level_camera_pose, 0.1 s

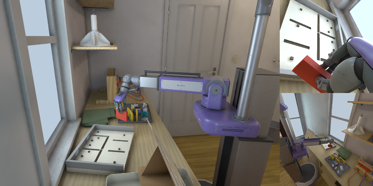R -122 498 1139, 1 100 1, -52 1 -85, 9, tips 16 34 122, 23 59 122, 7 58 123, -8 29 67, -16 31 58. Base. Camera 1471, 0 30 95, 100 -1 0
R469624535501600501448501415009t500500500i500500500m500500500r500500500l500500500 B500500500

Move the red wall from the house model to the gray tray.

R470624549501600501438502421000t499508497i500499500m500495498r500500498l501500501
